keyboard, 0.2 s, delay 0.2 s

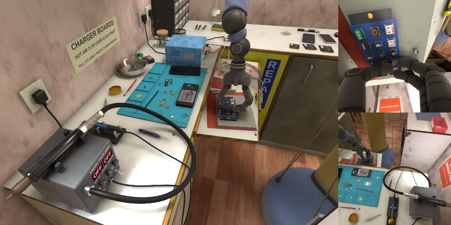R 264 585 667, 1 95 -31, 94 -11 -32, 3, tips 0 -15 159, 15 14 161, -15 8 159. Base. Camera 1382, -2 66 75, 100 4 0

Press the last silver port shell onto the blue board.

> f2 x3 thumb 0 1 0 index 0 -1 0 middle 0 -1 0
